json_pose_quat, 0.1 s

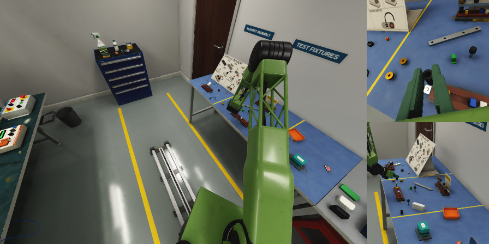R 1021 177 106, 84 -10 -53, -11 -99 0, 15. Base. Camera 8 229 892, 58 29 -76, 45 -89 0
{"arm": {"position": [1.021, 0.177, 0.106], "rotation": [0.028, 0.874, -0.050, 0.483], "gripper": 0.015}, "base": [0.000, 0.000, 0.000]}

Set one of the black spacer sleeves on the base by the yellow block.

{"arm": {"position": [1.014, 0.175, 0.098], "rotation": [0.024, 0.874, -0.042, 0.483], "gripper": 0.000}}
